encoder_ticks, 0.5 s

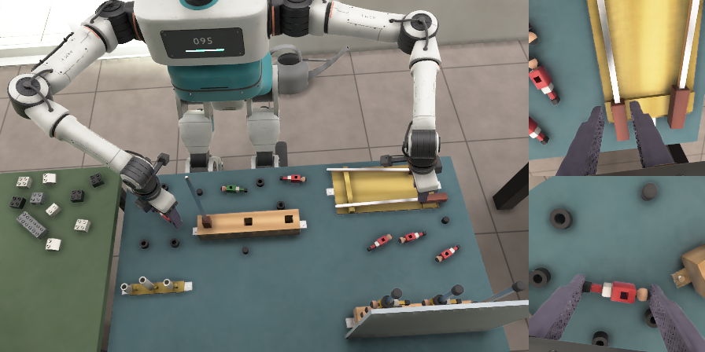R joints 98 31 -115 95 -85 69 -84, 475 -148 740, 0 0 -100, 57 82 0, 82. L joints 101 75 -111 85 -101 83 -75, 438 575 784, -1 25 -97, -100 -7 0, 34. Torso joints 248. Base. Camera 943 182 1835, -47 -3 -88, 1 100 -4
3165,2404,744,3132,1086,2833,1091,82,3196,2905,788,3016,901,2998,1193,34,248,0,0,2048

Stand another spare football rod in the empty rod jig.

3168,2407,745,3131,1094,2838,1325,72,3175,2910,782,2986,865,2974,1172,34,249,0,0,2048
